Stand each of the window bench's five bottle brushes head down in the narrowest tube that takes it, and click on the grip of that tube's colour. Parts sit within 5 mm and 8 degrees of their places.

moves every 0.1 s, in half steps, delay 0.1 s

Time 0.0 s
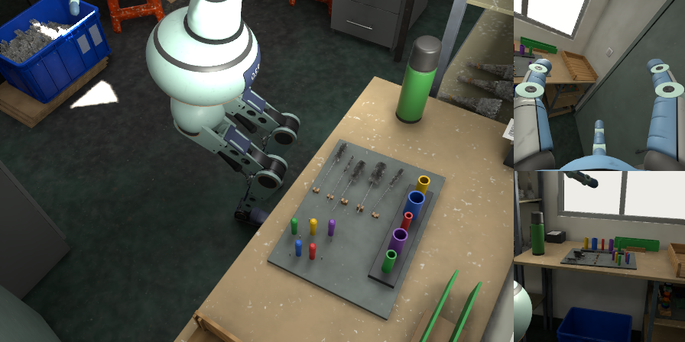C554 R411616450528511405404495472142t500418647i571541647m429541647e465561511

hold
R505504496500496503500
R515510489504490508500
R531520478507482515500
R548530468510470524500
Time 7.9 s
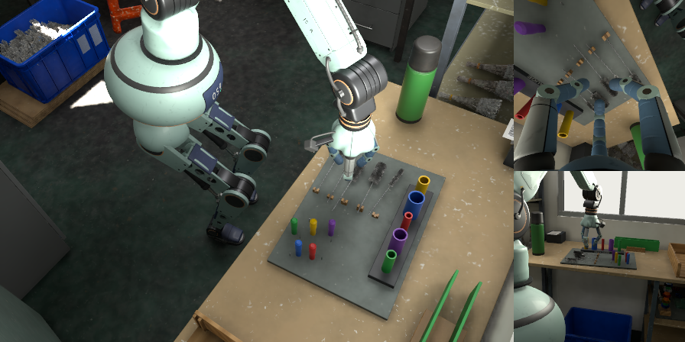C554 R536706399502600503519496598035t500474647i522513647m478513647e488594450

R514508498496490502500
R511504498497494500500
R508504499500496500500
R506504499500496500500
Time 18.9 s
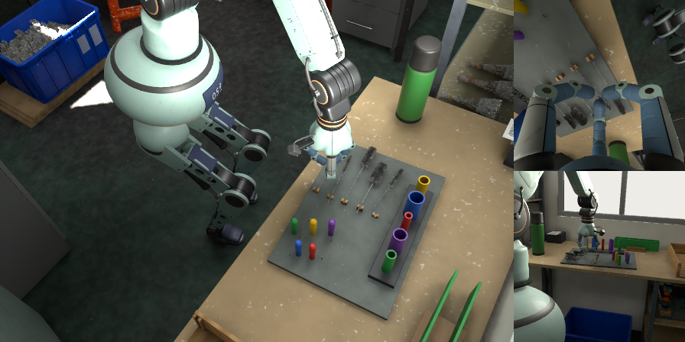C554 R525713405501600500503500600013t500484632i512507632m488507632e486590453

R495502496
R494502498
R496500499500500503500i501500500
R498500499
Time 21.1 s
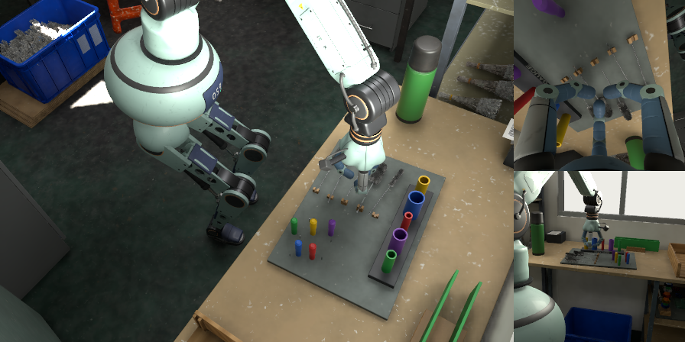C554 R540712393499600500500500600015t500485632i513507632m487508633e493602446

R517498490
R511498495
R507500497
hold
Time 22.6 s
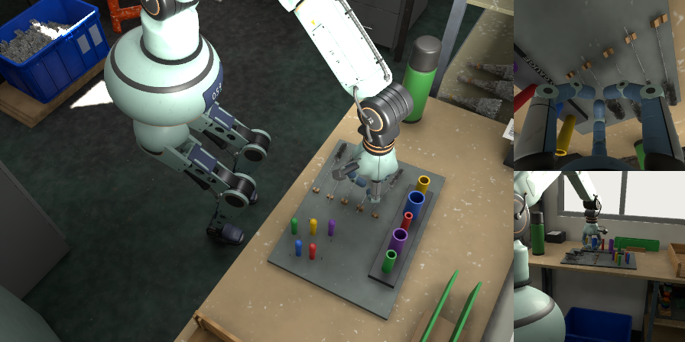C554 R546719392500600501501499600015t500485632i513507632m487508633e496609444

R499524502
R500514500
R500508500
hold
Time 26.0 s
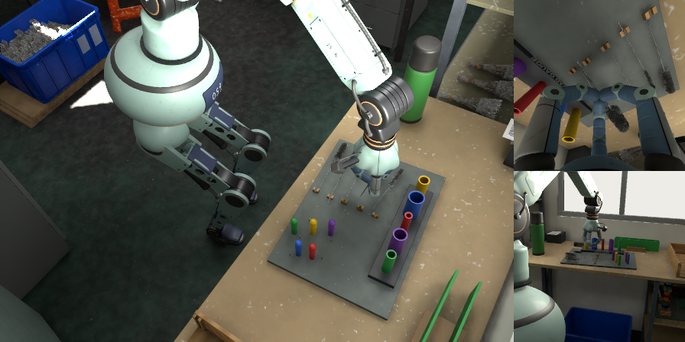C554 R547713392504600503513497599000t500492632i507504632m493504632e495606445

R508486503518564481500
R509484504524572480500
R511482505528576481500m505498497
R511482505531576481500
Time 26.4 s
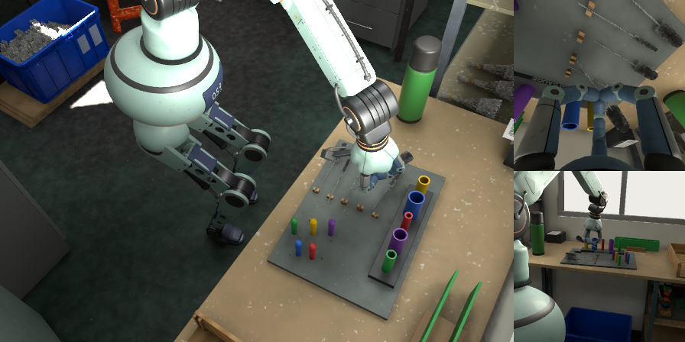C554 R550709393521597511557478579000t500492632i507504632m493504632e491603443

R513482507533572482500
R514480505537572483500
R516480505542568483500
R516480502543568484500
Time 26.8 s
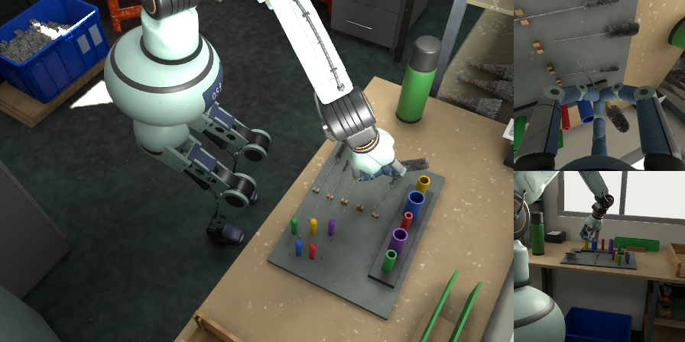C554 R553705394541589519585455528000t500492632i507504632m493504632e487601442

R519478501546566484500
R519476501548562485500
R517476500551560485500
R518476498552560483500
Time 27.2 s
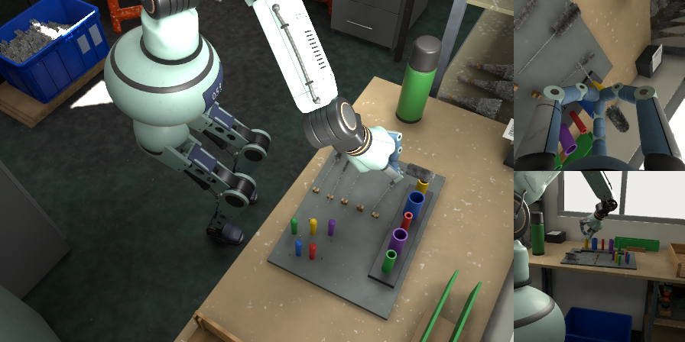C554 R558699395561576523578447468000t500492632i507504632m493504632e484600440

R518474496555558483500
R517472493556554484500
R519472491560552482500
R517472490561550480500
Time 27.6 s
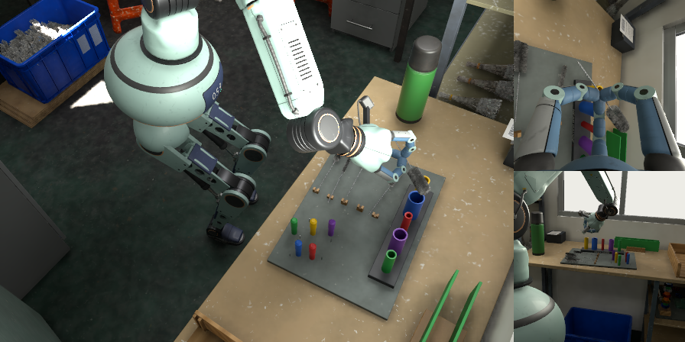C554 R563692393581556520543468416000t500492632i507504632m493504632e482600438

R517472487561548480500
R513474485561546480500
R512476484562544479500
R511476481565542475500
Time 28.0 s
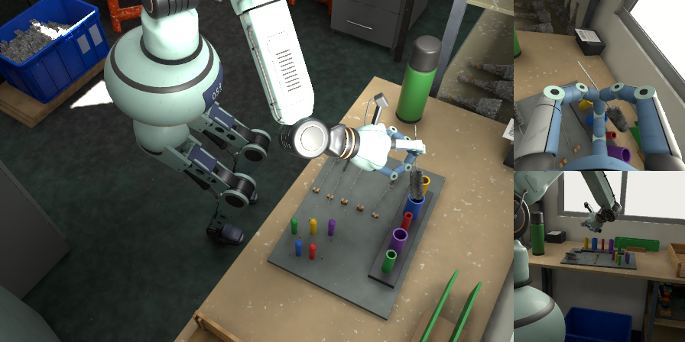C554 R567686390592538512511504401000t500492632i507504632m493504632e482601437

R508478479565540475500
R506480477566538474500
R505484476565536471500
R502488474564534472500
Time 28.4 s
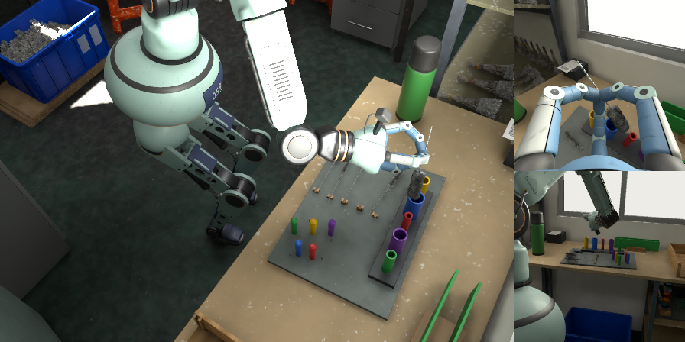C554 R569680385598517497488552415000t500492632i507504632m493504632e483602436

R499492477555528475500
R498496482544522480500
R499498487531514485500
R500500493519508491500
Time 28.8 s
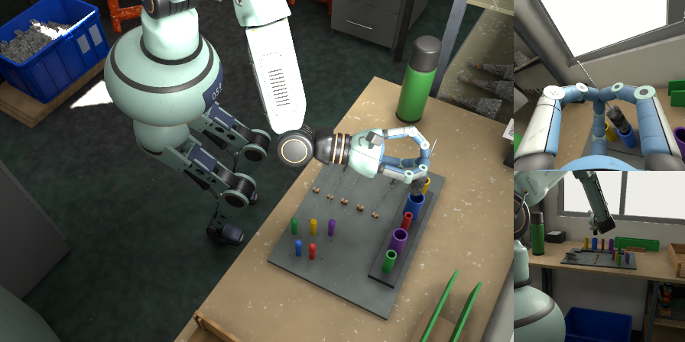C554 R568679379598504481486583446000t500492632i507504632m493504632e485605436

R501500496509504494500
R500500497505504496500
hold
hold
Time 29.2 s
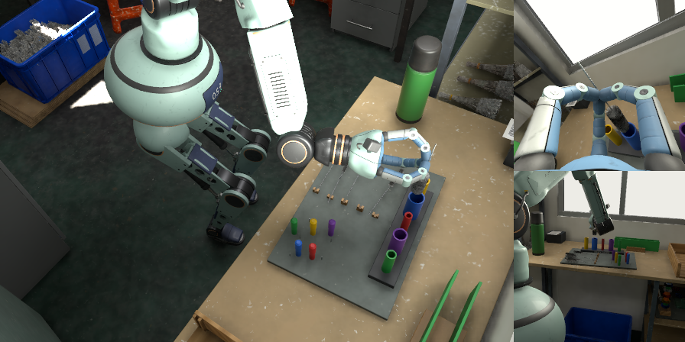C554 R568678379598502479487586451000t500492632i507504632m493504632e485606436

hold
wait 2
R501510498
R504522495500500497500
R502528497
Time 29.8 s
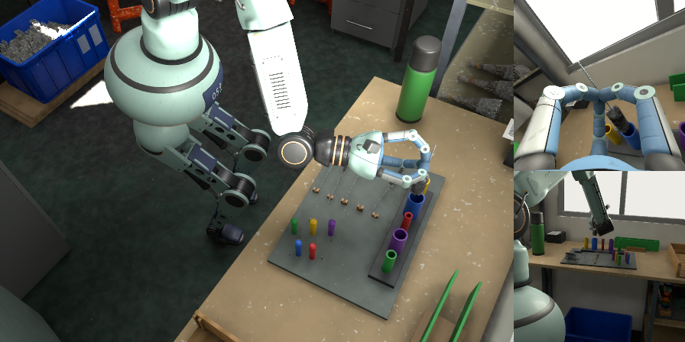C554 R569681378598502479488586451000t500492632i507504632m493504632e486608435

R501530498
R500530500
R500532500
R500538500500500503500
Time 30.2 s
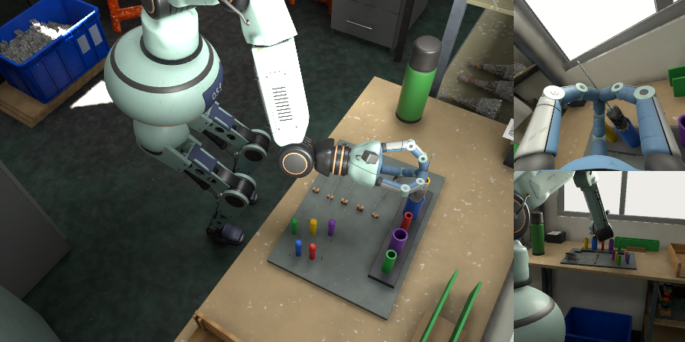C554 R569687378598501479488586451000t500492632i507504632m493504632e488613432

R500542500501500508500
R500532500505500524500
R500518500509500539500
R500510500511500550500
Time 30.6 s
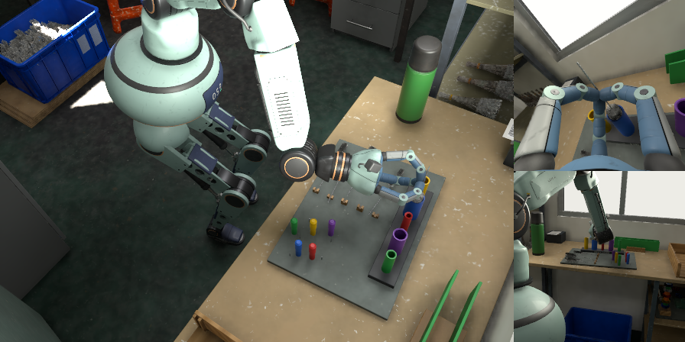C554 R569694378597514479478585453000t500493632i507504632m493504633e488614432

R500510500512500555500i495497497
R500508500512500555500
R501506498510500551500
R501506498508502540500
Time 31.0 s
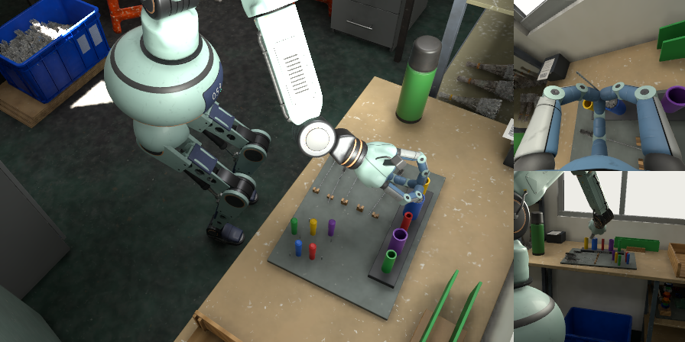C554 R569698378584552483446574460000t500493632i508505633m494504632e486603439

R501506498506502529500
R501508498504500518500
R501506498503500510500
hold
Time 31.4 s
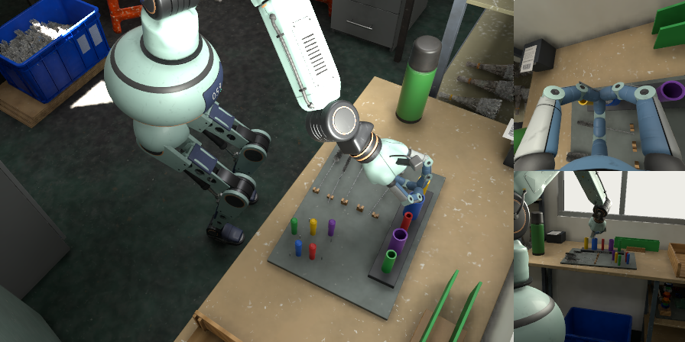C554 R568700378573567484433564463000t500493632i508505633m494504632e487601442

hold
hold
R500502500
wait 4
R502502501
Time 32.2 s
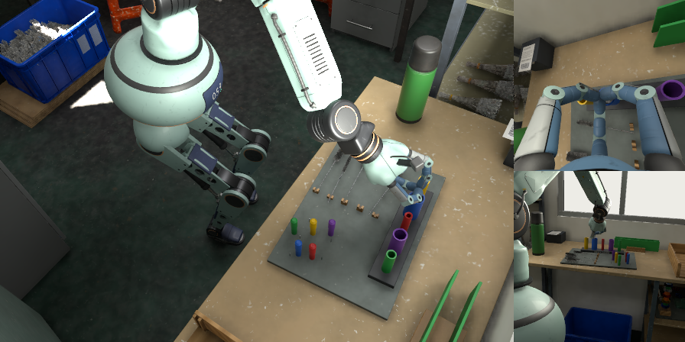C554 R568700378572568485432564463000t500493632i508505633m494504632e487601442

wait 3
Rt500501499i497498498m502499498
Rt500501500i499500500m501500500
Rt500498500i502501500m498501500
Rt500495500i504502500m496502500
Rt500492501i506503500m494503500
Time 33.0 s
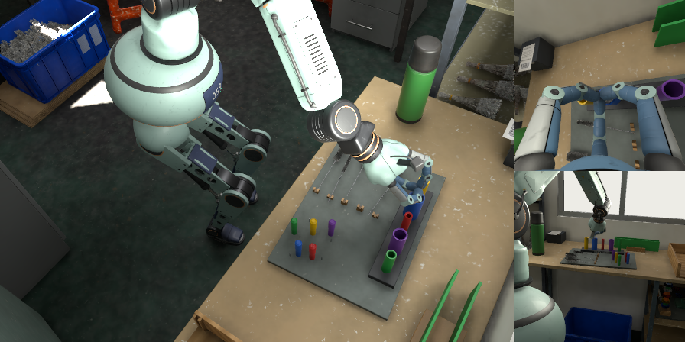C554 R568700378572568485432564463002t500492632i509505633m493505633e487601442

Rt500492501i504502500
Rt500497500
Rm498501500
Rt500501500
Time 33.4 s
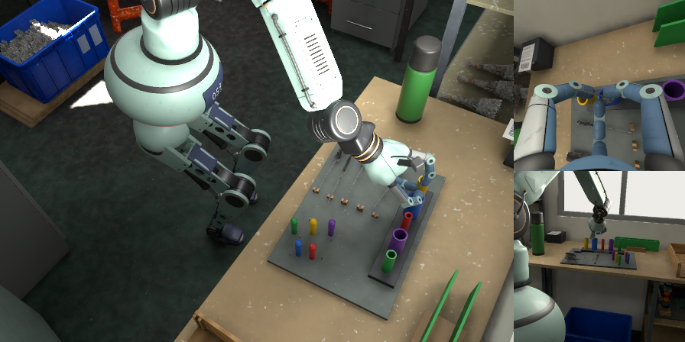C554 R569700378572568485432564463014t500484632i513507633m488508633e487601442

hold
hold
hold
R489490502
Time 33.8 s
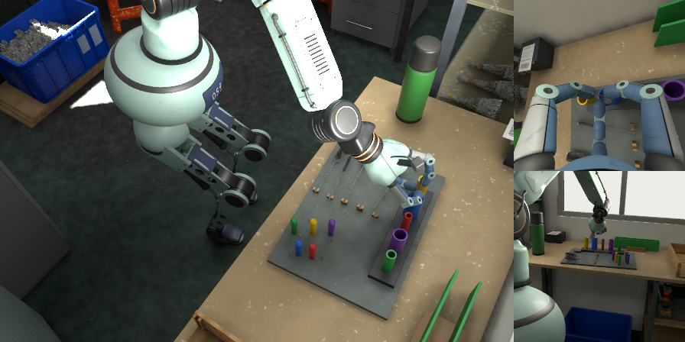C554 R569700378572568485432564463014t500485632i513507633m487508633e487601441

R475478507
R458466514504502505500
R445466522510506510500
R446482527520512517500
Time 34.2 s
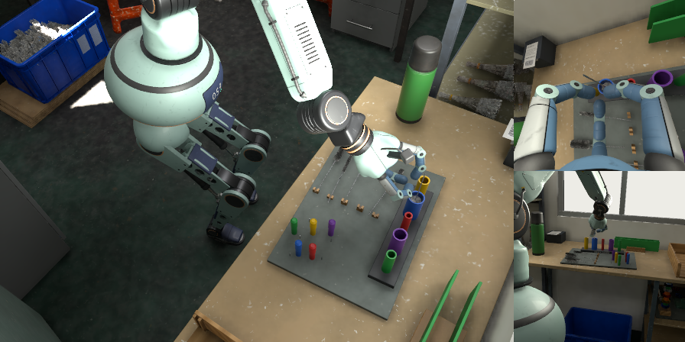C554 R562695380570570485430563465014t500485633i513507633m487508633e484596444

R456504530528518523500
R465520531530522527500
R471526531529524528500
R474530528528526530500
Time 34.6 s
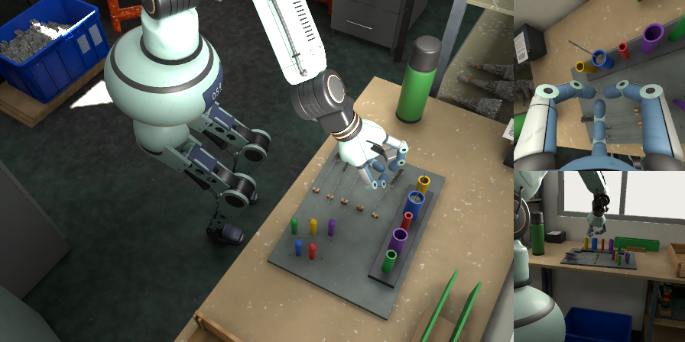C554 R552697387555583492417554488014t500485632i513507633m487508633e481590448

R476532527525528530500
R476534527524530532500
R477532525520532534500
R477532525514536535500
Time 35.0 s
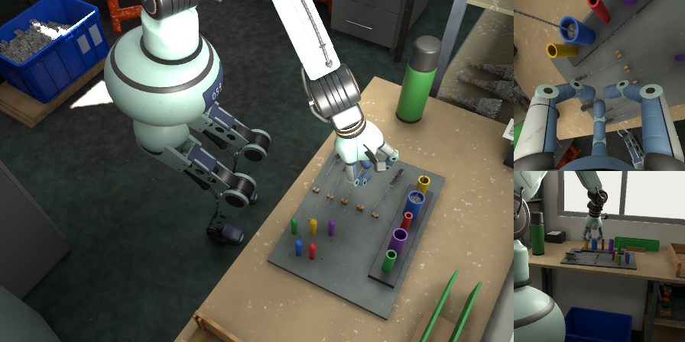C554 R545705394530595499406530519014t500485632i513507633m487508633e485592449

R478530524511538535500
R480526520508536530500
R484522515503532527500
R487516511503522520500
